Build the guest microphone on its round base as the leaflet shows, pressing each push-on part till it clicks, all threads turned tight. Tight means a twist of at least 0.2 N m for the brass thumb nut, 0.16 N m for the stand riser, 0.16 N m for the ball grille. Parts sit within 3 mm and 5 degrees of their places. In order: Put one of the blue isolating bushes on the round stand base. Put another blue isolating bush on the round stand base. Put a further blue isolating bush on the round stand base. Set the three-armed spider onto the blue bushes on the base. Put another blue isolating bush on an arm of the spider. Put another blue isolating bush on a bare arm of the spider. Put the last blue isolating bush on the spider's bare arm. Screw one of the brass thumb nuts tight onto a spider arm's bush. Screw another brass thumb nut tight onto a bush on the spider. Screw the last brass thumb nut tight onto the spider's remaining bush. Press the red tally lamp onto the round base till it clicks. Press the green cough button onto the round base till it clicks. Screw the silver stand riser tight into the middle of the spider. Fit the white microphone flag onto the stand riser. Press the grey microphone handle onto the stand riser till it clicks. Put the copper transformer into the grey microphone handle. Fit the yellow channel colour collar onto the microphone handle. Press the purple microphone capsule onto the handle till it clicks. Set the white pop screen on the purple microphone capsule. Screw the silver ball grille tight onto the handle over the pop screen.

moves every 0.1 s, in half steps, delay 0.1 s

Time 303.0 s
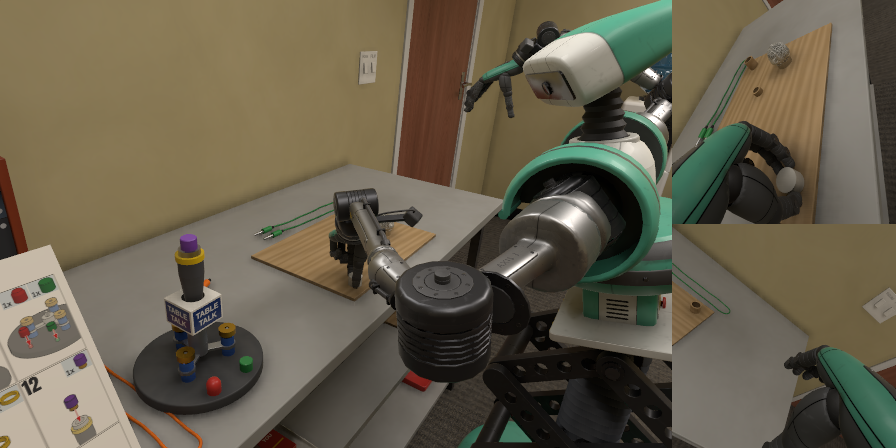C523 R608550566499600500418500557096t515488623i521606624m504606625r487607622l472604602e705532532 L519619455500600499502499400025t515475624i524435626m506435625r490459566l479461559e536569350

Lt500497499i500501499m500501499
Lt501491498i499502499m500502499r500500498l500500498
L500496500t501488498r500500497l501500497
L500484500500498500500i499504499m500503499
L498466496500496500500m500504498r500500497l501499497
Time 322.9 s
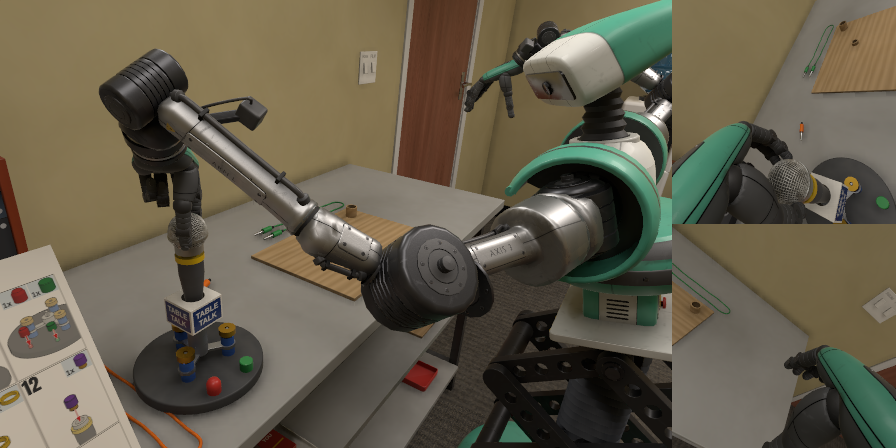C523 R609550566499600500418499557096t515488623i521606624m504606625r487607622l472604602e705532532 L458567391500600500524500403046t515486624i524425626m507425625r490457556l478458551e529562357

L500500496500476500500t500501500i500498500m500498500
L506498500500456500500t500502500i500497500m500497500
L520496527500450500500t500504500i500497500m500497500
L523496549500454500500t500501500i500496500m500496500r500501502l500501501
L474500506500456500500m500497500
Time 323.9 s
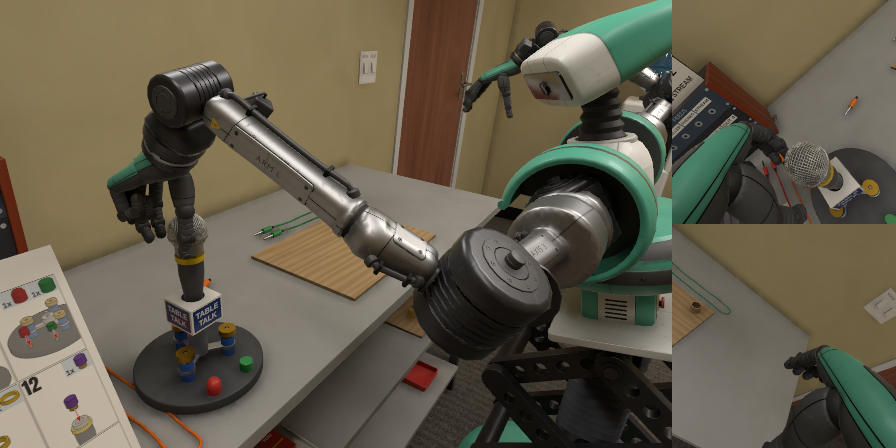C523 R608550566500600500418500557096t515488623i521606624m504606625r487607622l472604602e705532532 L456567383501600499580499440054t514488624i524419626m507419625r490458559l478459553e542557343

L524500597500460500500
L461502554500458500500i500506500r500500502
L434502466502458498500i500501500r500500502l500500502
L452502397502462498500
L506496399500476502500r500500502e567438450
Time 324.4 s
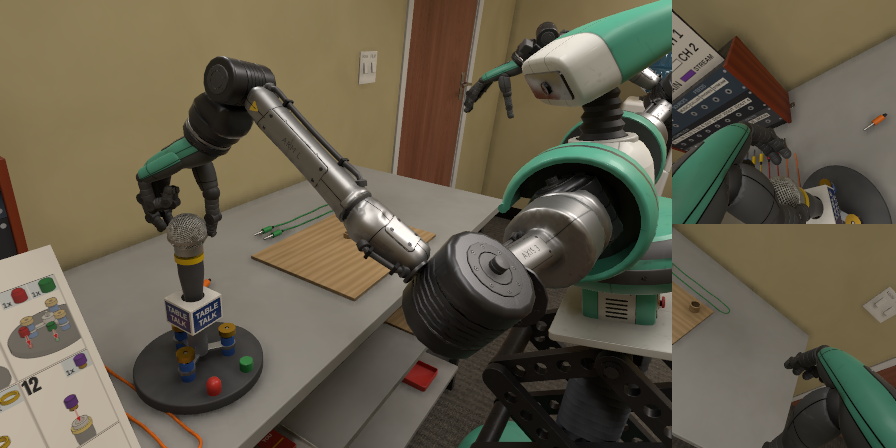C523 R608551567499600500418500557096t515488623i521606624m504606625r487607622l472604602e705532532 L455567393501600500596499474061t522495624i524419626m507419625r490458562l478461558e539560345

L547496455t493489500r500500502l501500501e581424449
L557500545500500500500
L535502608t500499500r500501501
L488502601i501508500r500501501
L455502545i500507500m500509499
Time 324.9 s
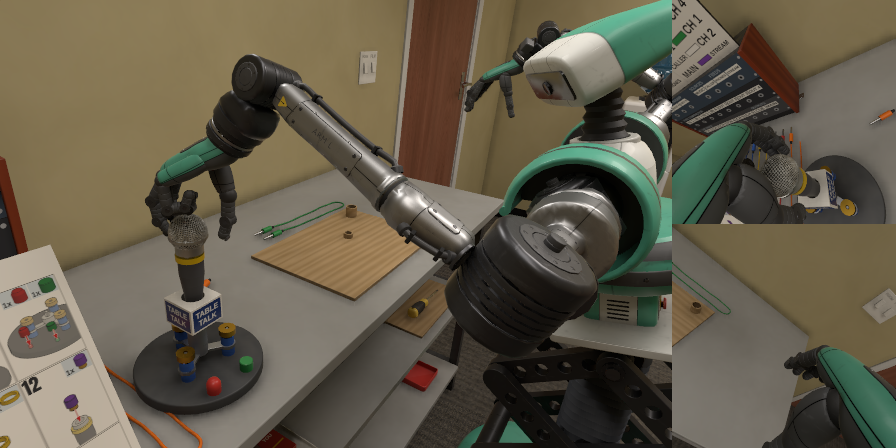C523 R608550566499600500418500557096t515488623i521606624m504606625r487607622l472604602e705532532 L462567396500600500598500481057t514487624i524416626m506414626r490458564l479461559e547552339

L447498455i500501500r500501501
L467500394r500501501
L512496399m500499500
L547496451t491488500r500500501
L555502543t497496500
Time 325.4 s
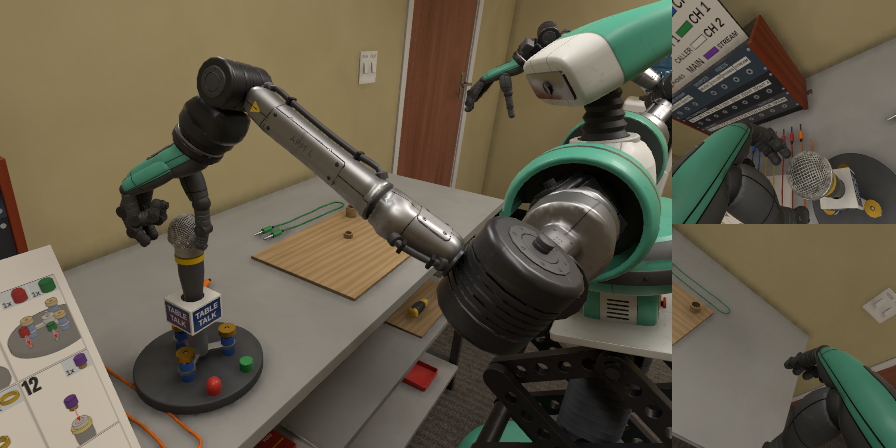C523 R609550566499600500418499557096t515488623i521606624m504606625r487607622l472604602e705532532 L457567383500600500598500481056t516489624i524419625m506419625r490460566l479461559e545553340

L534502606t500499500
L490502601e403614558
L457502553i500507500m501510500e397622582
L459498517i500502500m500504500
L482500505i500501500m500501500
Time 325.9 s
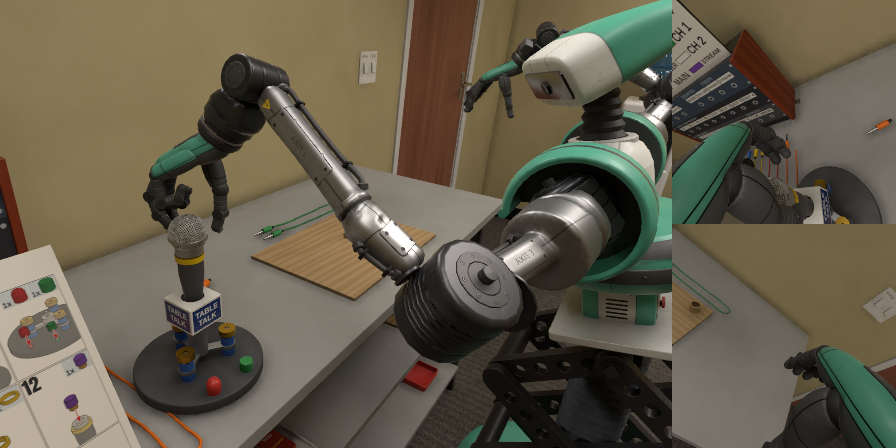C523 R608550566499600500418500557096t515488623i521606624m504606625r487607622l472604602e705532532 L457567399500600500598500481053t515487624i524419625m506419625r490460566l479461559e537563347

Li500499500
hold
hold
hold
hold
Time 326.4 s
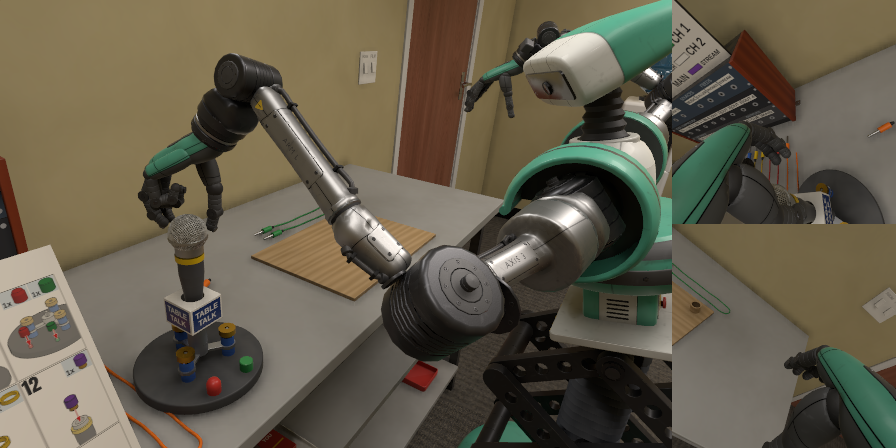C523 R608550566499600500418500557096t515488623i521606624m504606625r487607622l472604602e705532532 L456567399500600500598500481054t515487624i524419625m506419625r490460566l479461559e535566350

L500500500
hold
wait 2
L488502439
L481500387
L504494400t496499500e588386430
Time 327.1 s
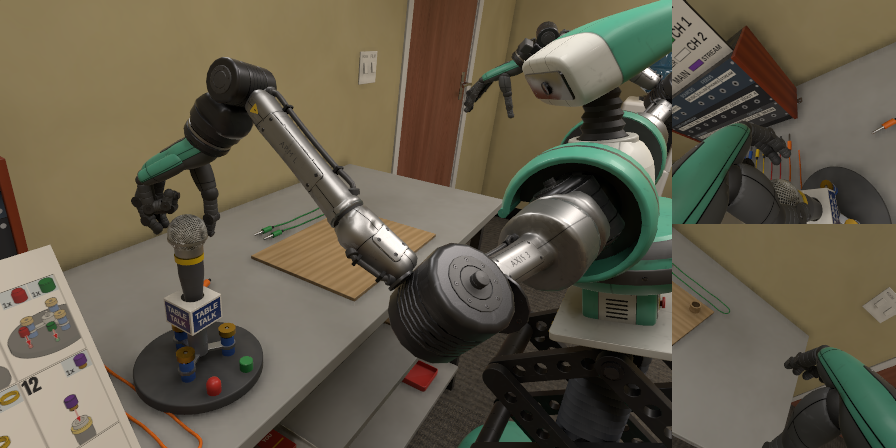C523 R608551567499600500418500557096t515488623i521606624m504606625r487607622l472604602e705532532 L455568393501600500598499480060t525494624i524419625m506419625r490460566l479461559e536564348

L531494446t491488500e591384446
L550500499t497495500
L546498567t499499500
L527498611
L495500586i501510500e405624552
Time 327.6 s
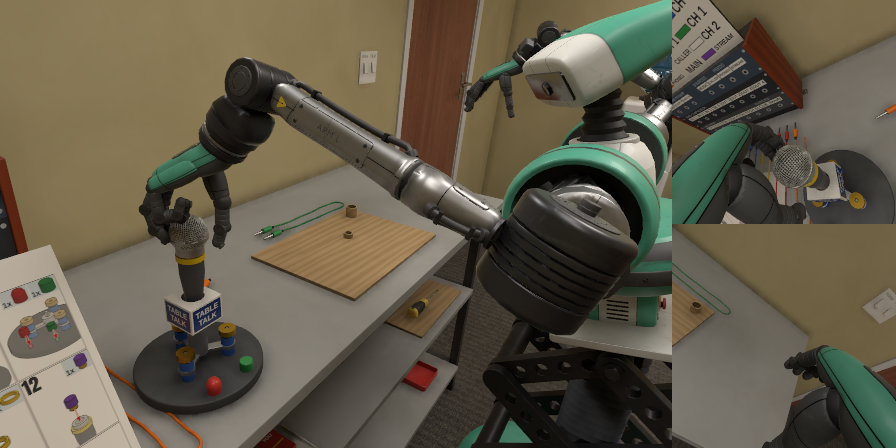C523 R608550566499600500418499557096t515488623i521606624m504606625r487607622l472604602e705533532 L462567390499600500598501481060t515487624i523412625m505412626r490460566l479461559e552545337

L470502536m501509499e410628568
L456500507i500501500m500502500
L459502458
L468502404
L490498400498500502500t498499500e574398433
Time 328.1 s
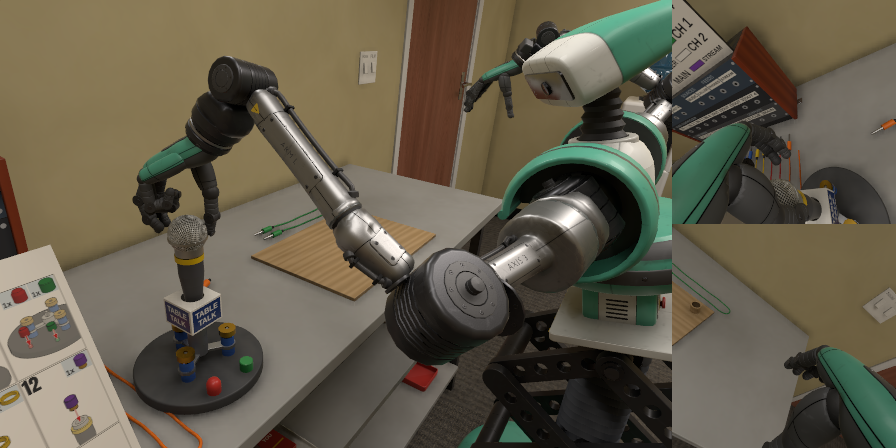C523 R608550566499600500418500557096t515488623i521606624m504606625r487607622l472604602e705533532 L455567394501600501598499480059t522493625i524419625m506419625r490460566l479461559e536566349

L512496439498500502500t491489500e587366443
L532500474t497493500
L542500495t499498500
L539500542e526470494
L532498598t501501500e479500513
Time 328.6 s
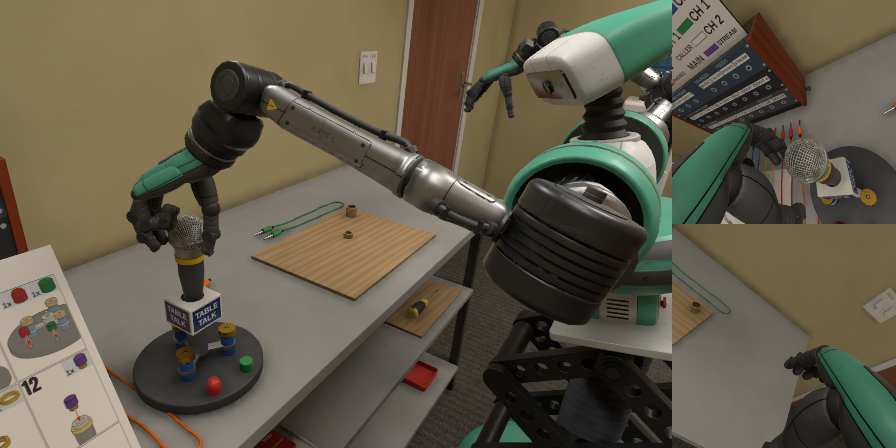C523 R608550566499600500418500557096t515488623i521606624m504606625r487607622l472604602e705532532 L460567383500600499598500481054t514487624i523417625m506419625r490460566l479461559e553542337

L510502606e449524525
L484500561i501509500e450522527
L459500519i500502500e466494526
L454500473502498500500
L461498414i500499500
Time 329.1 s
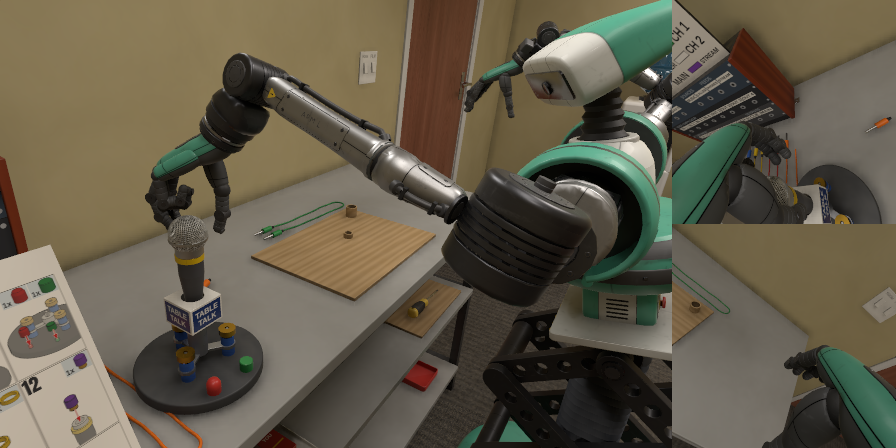C523 R609550566499600500418499557096t515488623i521606624m504606625r487607622l472604602e705532532 L457567399500600499598499480054t515488624i524420625m506419625r490460566l479461559e546542342

Re498500500 L484498397502502502500e476640497
L514502431t492491500e463674520
L538510466500500498500t494490500
L547502515t499497500
L545496581t501500500
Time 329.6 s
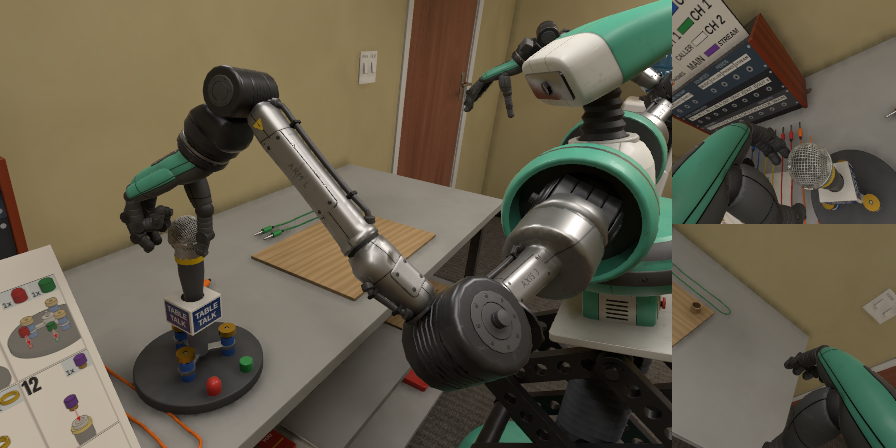C523 R608550566499600500418500557096t515488623i521606624m504606625r487607622l472604602e705532532 L458568382500600501598500481053t514487624i524419625m506419625r490460566l479461559e540570345

L523496609e513398477
L490502575i502507500e529340474
L464502530t500501500m502508499e526344496
L452494473m501502500
L457498412
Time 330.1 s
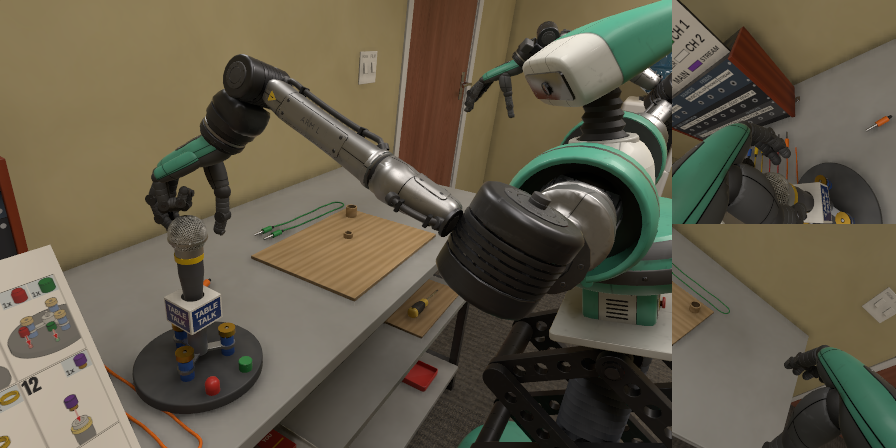C523 R609550566499600500418499557096t515488623i521606624m504606625r487607622l472604602e705533532 L458567398501600498598499480054t515487625i524419625m506419625r490460566l479461559e545546342

Re500500500 L484502399m500499500e476644501
L522504433t491494500e471664518
L549508479t495493500
L551500549t498498500
L536494600t499499500
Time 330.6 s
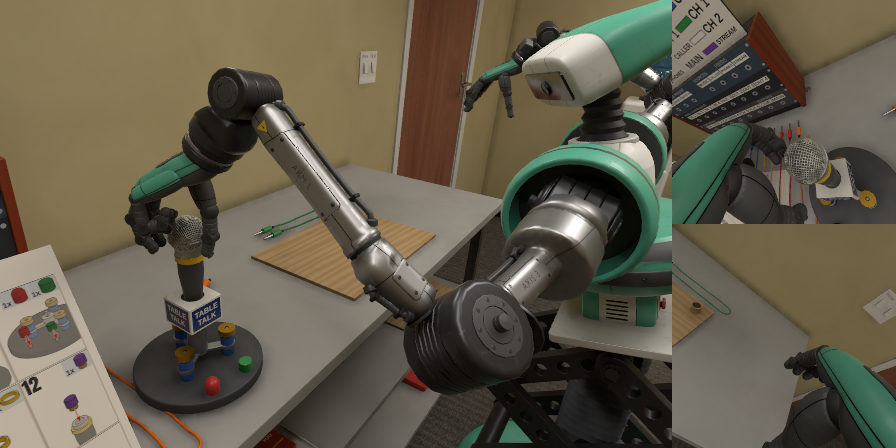C523 R608550566499600500418500557096t515488623i521606624m504606625r487607622l472604602e705533532 L460568384500600501598500481054t515488625i523418625m507418625r490460566l479461559e541571345

L506496564
L480500497i502508500m502506499
L476498471t500501500i500502500m501509499
Lm500506499
Li500499500m500501500
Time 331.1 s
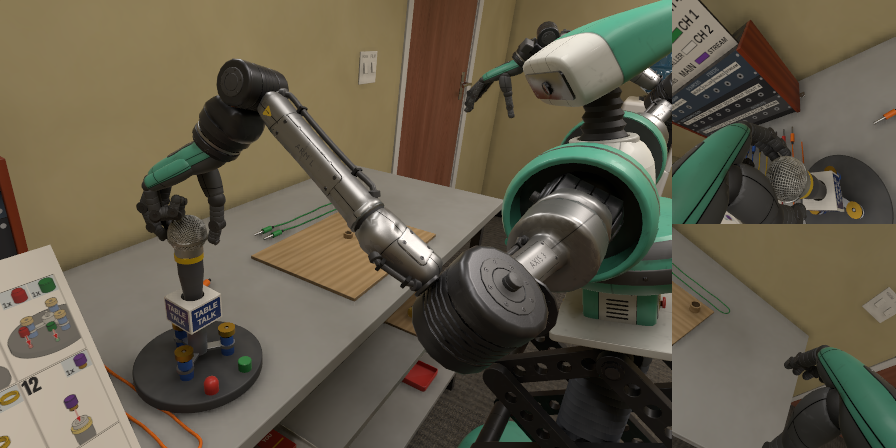C523 R609550566499600500418500557096t515488623i521606624m504606625r487607622l472604602e705533532 L459568391500600500598499480053t515487625i524419625m507419625r490460566l479461559e541562343

Lm500499500
L500498500
hold
Lt500495500i500505500m500505500
L498500498m500505500
Li500505500
